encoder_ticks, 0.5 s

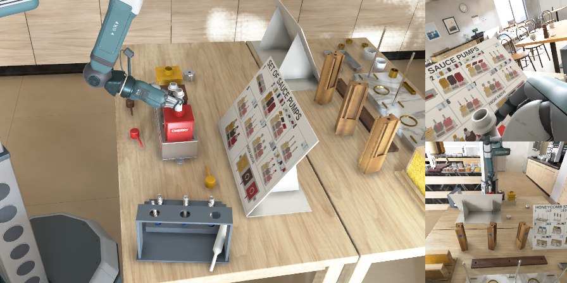R joints 46 88 114 -90 72, 402 -300 992, 87 -8 -48, -9 -100 0, 6, tips 16 32 124, 16 61 125, 6 45 63. Torso joints 967. Base. Camera -292 -1109 1723, 56 53 -64, 72 -69 7
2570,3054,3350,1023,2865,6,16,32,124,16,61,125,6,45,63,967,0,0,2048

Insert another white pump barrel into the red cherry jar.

2571,3103,3295,1030,2865,0,19,51,117,19,43,117,6,44,63,967,0,0,2048
